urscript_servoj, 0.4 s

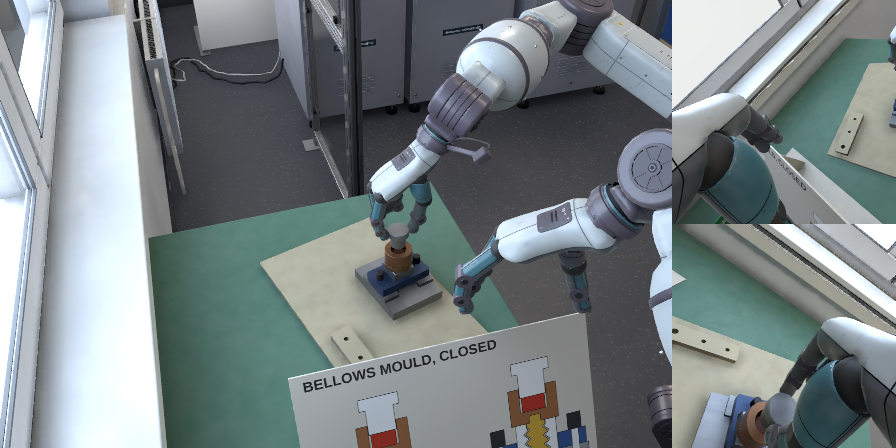R joints 150 40 -101 105 -97 63 -134, 784 -50 163, -1 0 -100, 92 40 -1, 20, tips 21 29 153, 23 83 155, 9 55 80. L joints 151 64 -70 120 90 -100 55, 603 273 344, 0 0 -100, -100 0 0, 119, tips 21 14 152, 30 -130 154, 6 -130 154. Torso joints 277. Camera 728 901 998, 13 -75 -65, -99 -14 -4
servoj([2.6157, 0.7042, -1.7551, 1.8324, -1.6874, 1.0951, -2.3390]) # right
rq_move(212) # right
set_thumb([0.021, 0.029, 0.153]) # right
set_index([0.023, 0.083, 0.155]) # right
set_middle([0.009, 0.055, 0.080]) # right
servoj([2.6289, 1.1218, -1.2145, 2.0949, 1.5661, -1.7539, 0.9557]) # left
rq_move(0) # left
set_thumb([0.021, 0.014, 0.152]) # left
set_index([0.030, -0.130, 0.154]) # left
set_middle([0.006, -0.130, 0.154]) # left
set_torso([0.277])

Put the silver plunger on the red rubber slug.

servoj([2.6076, 0.7006, -1.7608, 1.8414, -1.7053, 1.0947, -2.3263]) # right
rq_move(245) # right
set_thumb([0.023, 0.047, 0.149]) # right
set_index([0.025, 0.066, 0.150]) # right
set_middle([0.009, 0.055, 0.079]) # right
